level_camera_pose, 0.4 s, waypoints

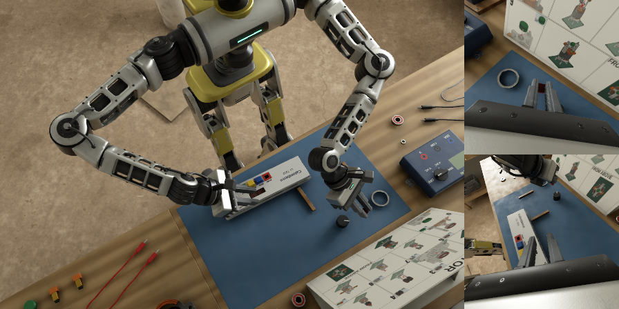R -32 977 379, 75 64 14, 19 0 -98, 22. L 272 1050 356, 57 71 -41, -59 1 -81, 14. Base. Camera 1958, -8 89 46, 100 9 0
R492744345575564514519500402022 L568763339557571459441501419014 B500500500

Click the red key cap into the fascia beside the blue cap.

L556755344536574443412505452000
